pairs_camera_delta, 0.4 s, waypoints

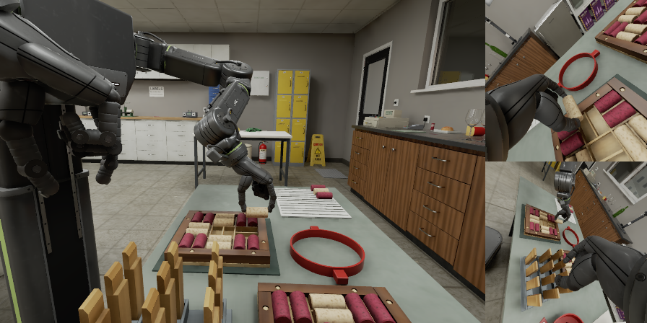R -141 13 209, -1 98 21, 64 -15 75, 15, tips 12 20 104, 13 60 105, 5 36 62, -9 34 55, -18 32 50. L 33 104 559, -2 98 20, -100 -2 2, 29, tips 13 -11 104, 12 -67 105, 5 -38 53, -8 -35 48, -18 -34 43. Base. Camera 301, 2 -98 -21

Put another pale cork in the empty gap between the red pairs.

R: position x=+0 y=+0 z=+0 grip=-1 thumb thumb_x=+0 thumb_y=+0 thumb_z=+0 index index_x=+0 index_y=+0 index_z=+0 middle middle_x=+0 middle_y=+0 middle_z=+0 ring ring_x=+0 ring_y=+0 ring_z=+0 little little_x=+1 little_y=+0 little_z=-1 | L: position x=-23 y=+21 z=-13 rotation rx=+0.1 ry=+0.0 rz=+0.2 grip=-15 thumb thumb_x=+1 thumb_y=-16 thumb_z=-2 index index_x=+2 index_y=+16 index_z=-2 middle middle_x=+0 middle_y=+0 middle_z=+0 ring ring_x=+0 ring_y=-1 ring_z=-1 little little_x=+0 little_y=-1 little_z=-1 | base forward=+0 left=+0 turn_left=+0.0
